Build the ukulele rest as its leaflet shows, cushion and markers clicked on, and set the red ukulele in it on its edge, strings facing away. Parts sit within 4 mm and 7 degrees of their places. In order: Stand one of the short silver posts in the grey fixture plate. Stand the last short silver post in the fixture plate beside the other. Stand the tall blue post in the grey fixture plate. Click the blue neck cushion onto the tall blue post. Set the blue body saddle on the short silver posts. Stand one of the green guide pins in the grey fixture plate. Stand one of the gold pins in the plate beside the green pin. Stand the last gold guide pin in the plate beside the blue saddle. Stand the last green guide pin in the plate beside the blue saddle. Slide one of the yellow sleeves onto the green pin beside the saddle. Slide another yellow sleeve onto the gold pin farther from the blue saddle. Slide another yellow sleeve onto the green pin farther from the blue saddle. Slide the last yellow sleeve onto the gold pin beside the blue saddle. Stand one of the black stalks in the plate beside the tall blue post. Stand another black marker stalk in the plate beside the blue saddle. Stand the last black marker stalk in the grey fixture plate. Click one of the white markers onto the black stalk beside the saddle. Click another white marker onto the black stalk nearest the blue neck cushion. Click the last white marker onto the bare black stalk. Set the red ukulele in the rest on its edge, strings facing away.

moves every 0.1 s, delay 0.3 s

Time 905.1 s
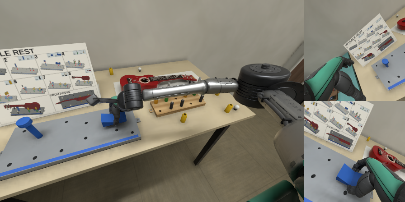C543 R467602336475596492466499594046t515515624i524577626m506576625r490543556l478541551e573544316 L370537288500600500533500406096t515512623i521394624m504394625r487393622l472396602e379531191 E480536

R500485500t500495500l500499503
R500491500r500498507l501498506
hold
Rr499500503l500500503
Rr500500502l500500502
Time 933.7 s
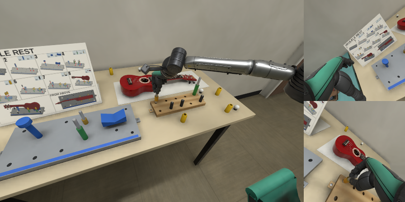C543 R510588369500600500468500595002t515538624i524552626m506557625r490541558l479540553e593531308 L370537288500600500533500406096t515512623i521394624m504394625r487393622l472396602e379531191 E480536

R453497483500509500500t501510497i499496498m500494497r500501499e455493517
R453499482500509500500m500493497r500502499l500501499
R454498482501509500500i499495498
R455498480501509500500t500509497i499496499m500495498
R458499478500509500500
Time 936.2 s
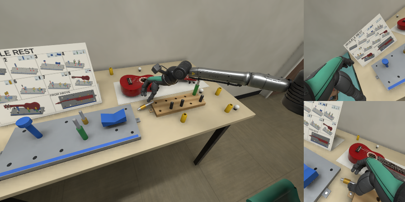C543 R503601367461589477451500587034t515523625i524571626m506571625r490540566l479539559e598542304 L370537288500600500533500406096t515512623i521394624m504394625r487393622l472396602e378531191 E480536

hold
hold
hold
R499500499
hold
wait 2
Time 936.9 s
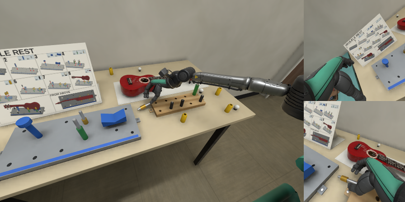C543 R503602367460589477450500587034t515523625i524571626m506571625r490540566l478539560e598543304 L370537288500600500533500406096t515512623i521394624m504394625r487393622l472396602e379531191 E480536

R501505499500502499500t500505500i500495500m500496500
R502511499500505499500t500507500i500494500m500495500
R502515500500505500500i500494500m500495500
R501515500500504500500t500506500i500494500m500494500
R500513500t500505500i500494500m500495500
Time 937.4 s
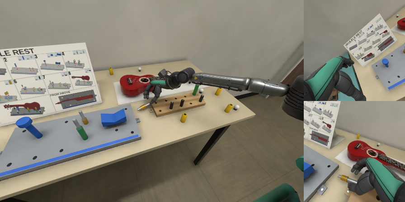C543 R504605367460589478453500588027t515526625i524568626m506568626r490540566l478539560e599543304 L370537288500600500533500406096t515512623i521394624m504394625r487393622l472396602e379531191 E480536

R500509500500501500500t500505500i500494500m500494500e499498501
R500505500t500506500i499494500m500494500e499498501
Rt500506500i499494500m500494500
R500500499t500506500i500494500m500494500
Rt500501499i500499499m500494499
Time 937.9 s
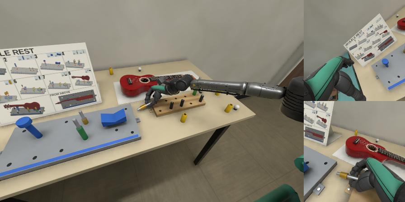C543 R504611367459589480457500590009t515535625i524559626m506559626r490540566l478539560e598544304 L370537288500600500533500406096t515512623i521394624m504394625r487393622l472396602e379531191 E480536

Rt500506498i499496498m500498499
Rt501512496i498494498m500497498r500500498l500500498
Rt501516495i499492498m499497497r500500497l501500497
Rt501513496i499493498
Rr500500497l501501497
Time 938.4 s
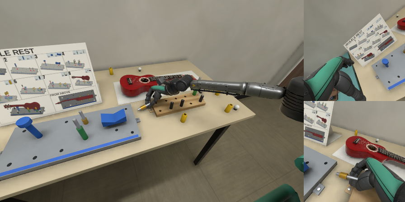C543 R504611367459589480457500590007t515535625i524557626m507556626r490540566l478539559e598544304 L370537288500600500533500406096t515512623i521394624m504394625r487393622l472396602e379531191 E480536

Rt502511497m500495498r500500497
R500498500l501501498
R500492500r500500497l500500498
R500485500
R500478500r500500497l500500498
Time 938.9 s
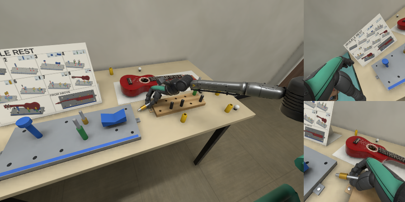C543 R504611367459589480457500590006t515536625i524557626m506557625r490540561l479540555e598544304 L370537288500600500533500406096t515512623i521394624m504394625r487393622l472396602e379531191 E480536

R500473500
R500473500i498492497m500498499r500501498l500501498
R500477500
R500486500
Rt504510497i498491497r499501499l500501499
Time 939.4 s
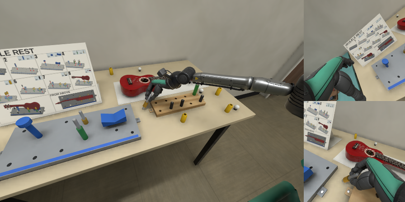C543 R504599367459589480457500590002t514538624i525557626m506553624r491540558l479540552e600541303 L370537288500600500533500406096t515512623i521394624m504394625r487393622l472396602e379531191 E480536

hold
Rr499501499
R499498499t504510496i497490496r500502499
R493492497501501498500t504511496
R484486494502502495500
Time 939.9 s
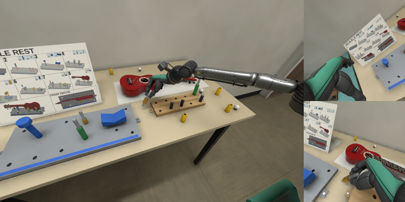C543 R504596367459589480457500590002t514539624i525557626m506554624r490541556l478542551e600540303 L370537288500600500533500406096t515512623i521394624m504394625r487393622l472396602e379531191 E480536

R469485488503503491500
R457487483505504488500t505511496i497489496e469487521
R451490482506505485500t505512496m500498499
R450493481507506484500
R450495479507506484500
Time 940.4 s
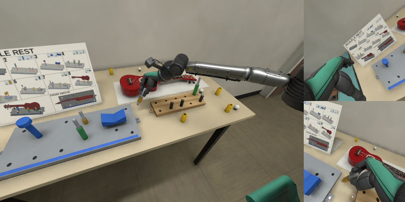C543 R489590362471595487462501592002t514539624i524557626m506554624r490543556l478542551e592536308 L370537288500600500533500406096t515512623i521394624m504394625r487393622l472396602e379531191 E480536

R452495476506506484500i497488496m500499500
R460497470506505485500
R471501467505504488500
R485510476503503492500
R496516488502502495500
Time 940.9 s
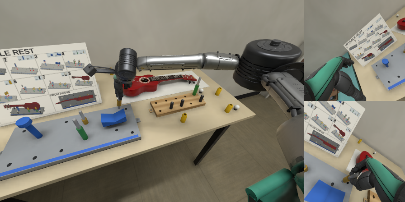C543 R467588351497600498471501596002t515539624i524557626m506553624r490543556l478542551e561530319 L370537288500600500533500406096t515512623i521394624m504394625r487393622l472396602e379531191 E480536

R500512496
hold
hold
hold
R501500499503500500500
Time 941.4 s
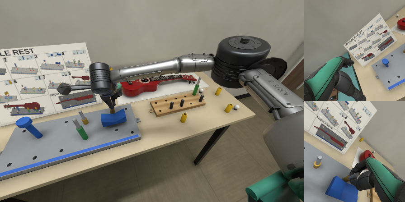C543 R463593344505600502475500597002t515539624i524557626m506553624r490543556l478542551e552530319 L370537288500600500533500406096t515512623i521394624m504394625r487393622l472396602e379531191 E480536

R501501498507500500500
R500501498508500500500
R500500498507500500500
R500500499
hold
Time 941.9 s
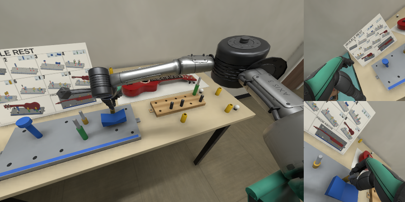C543 R463593344505599510475492596002t515539624i524557626m506553624r490543556l478542551e552530319 L370537288500600500533500406096t515512623i521394624m504394625r487393622l472396602e379531191 E480536

R500500500
hold
R500500500501500500500
R501500499504500500500
R501501499506500500500
R501503499
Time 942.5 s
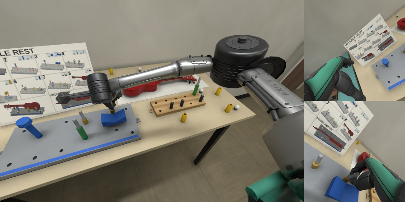C543 R463593344505599513475488596002t515539624i524557626m506553624r490543556l478542551e551530319 L370537288500600500533500406096t515512623i521394624m504394625r487393622l472396602e379531191 E480536

R500505499
R500505500
R500505500
R500505500
R500505500t506512496i497487495m500501500
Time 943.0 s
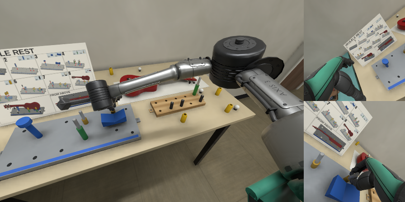C543 R464595344505598518475483595002t515539624i524557626m506553624r490543556l478542551e550531319 L370537288500600500533500406096t515512623i521394624m504394625r487393622l472396602e379531191 E480536

R500505500
R500505499
R501505499
R500504500
R500503500
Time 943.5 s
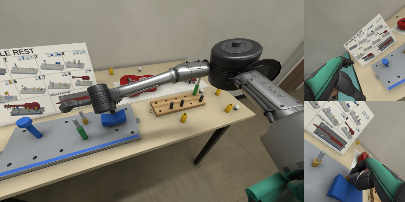C543 R464598344505598518475484595002t515539624i524558626m506554624r490543556l478542551e550532319 L370537288500600500533500406096t515512623i521394624m504394625r487393622l472396602e379531191 E480536

hold
R500500500
hold
hold
hold
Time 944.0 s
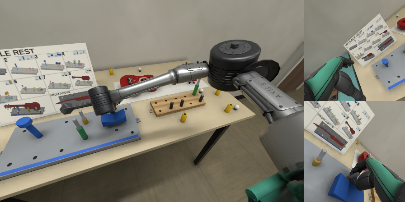C543 R463599344505598519475483595002t515539624i524557626m506554624r490543556l478542551e550533319 L370537288500600500533500406096t515512623i521394624m504394625r487393622l472396602e379531191 E480536

hold
hold
R501500500t504511497i498489496
R501499500t502505499i499495498
Rt500499500i499500500
R500497500i499501500m500501500
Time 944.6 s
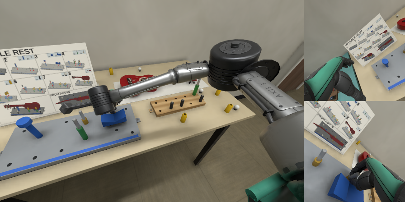C543 R463599344505598518475483595002t515539624i524557626m506554624r490543556l478542551e550533319 L370537288500600500533500406096t515512623i521394624m504394625r487393622l472396602e379531191 E480536

R500488500t500498500i499501500m500502500
R501478501t500498500i500502500m500503500
R508470504t500496500i500503500m500505500
R518468508499501500500t500490500i500509499m500510501r500498504l500499504
R533473514498502501500t500486500i500512499m500515501r500499504l500499503
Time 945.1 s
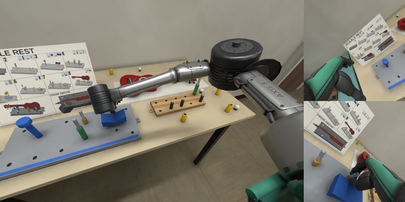C543 R464595344505598518475483595007t515536624i524560627m506556624r490543556l478542551e551530319 L370537288500600500533500406096t515512623i521394624m504394625r487393622l472396602e379531191 E480536

R544482520498503501500t500485500i500513499m500515501r500498507l501498506
R550489522498503501500t500490500m500510500l500500503
R551492523498503501500r500500504l500500503
R551494523497504500500i500501500r500500502l500500502
R550494522497504500500r500500502
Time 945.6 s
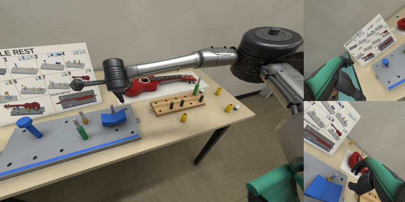C543 R479582351504599516478485596037t515521624i524573626m506573626r490541561l479540556e571525317 L370537288500600500533500406096t515512623i521394624m504394625r487393622l472396602e379531191 E480536

R550493522497504501500
R550493523497504501500r500500502l500500501
R551494523497504501500
R551494522497504501500
R550494522498505501500l501499501
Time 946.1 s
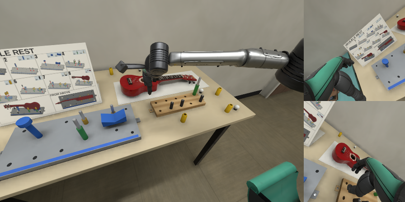C543 R507579363503599511485490598043t515518624i524576626m506575625r490541565l478540558e594527307 L370537288500600500533500406096t515512623i521394624m504394625r487393622l472396602e379531191 E480536

R550493523498505501500e522501481
R550493523497504501500e519500482
R550493523497504501500e515501485
R550494523498503501500
R550495523498503501500
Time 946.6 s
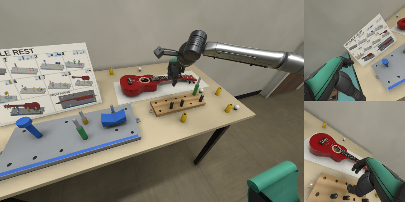C543 R535575375502600506493495600043t515518624i524576626m506575625r490541566l479539560e607528296 L370537288500600500533500406096t515512623i521394624m504394625r487393622l472396602e379531191 E480536

R549498521498503500500
R546502520499503500500
R534509515499502500500
R520513509
R508509504
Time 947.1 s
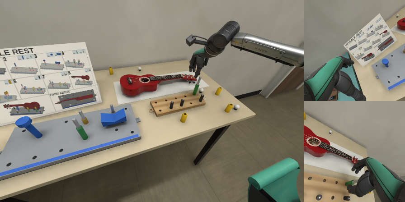C543 R562573386500600501499499600043t515518624i524576626m506575625r490541566l479539560e612530291 L370537288500600500533500406096t515512623i521394624m504394625r487393622l472396602e379531191 E480536

R502503500
R500500499
hold
hold
hold
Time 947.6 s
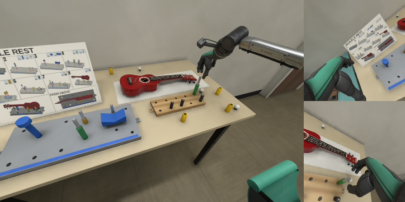C543 R570577389500600500500500600043t515518624i524576626m506575625r490541566l479539560e612531290 L370537288500600500533500406096t515512623i521394624m504394625r487393622l472396602e379531191 E480536

R499510500t500505500i500494500m500495500
R498522501
R498532501t500505500i500494500m500495500
R499535500t500505500i500494500m500495500
R500530499500501501500t500504500i500494500m500495500
R501522499t500505500i500494500m500495500
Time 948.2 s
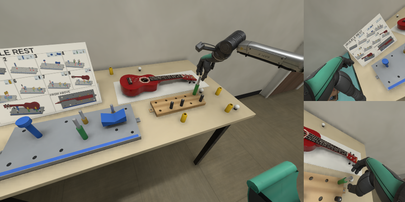C543 R570583390500600500500500600034t515522625i524571626m506571625r490541566l479539560e612532291 L370537288500600500533500406096t515512623i521394624m504394625r487393622l472396602e379531191 E480536

R501511500t500505500i500494500m500495500
R500503500t500505500i500494500m500495500
Rt500505500i500494500m500495500
Rt500505500i500493500m500495500
Rt500500499i500498500m500495500
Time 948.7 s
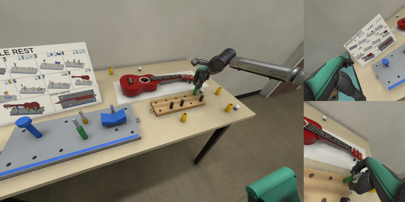C543 R569596390500600500501500600020t515529625i524562626m506564625r490541566l479539560e611534292 L370537288500600500533500406096t515512623i521394624m504394625r487393622l472396602e379531191 E480536

Rt500503499i500497499m500499500
Rt501508498i499495498m500498499r500500499l500500499
Rt501514497i499494498m500497498r500500497l500500497
Rt501512497m500497498l501500497
Rt501510497r500500497
